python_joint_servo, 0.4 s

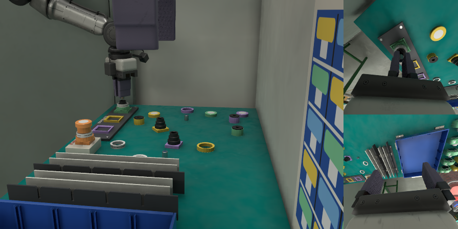R joints 28 46 -50 121 50 -98 57, 385 -229 280, 0 0 -100, 0 -100 0, 94. L joints -38 28 2 108 25 -69 57, 157 391 69, 0 0 -100, 76 -65 0, 11. Torso joints 605. Base. Camera 467 -595 302, -15 95 -29, 99 16 -1
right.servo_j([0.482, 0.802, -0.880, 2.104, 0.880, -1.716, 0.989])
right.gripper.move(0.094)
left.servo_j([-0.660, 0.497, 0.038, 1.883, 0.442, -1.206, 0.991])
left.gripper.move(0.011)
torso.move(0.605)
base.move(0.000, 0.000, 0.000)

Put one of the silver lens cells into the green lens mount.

left.servo_j([-0.650, 0.491, 0.031, 1.857, 0.439, -1.191, 0.983])
left.gripper.move(0.007)
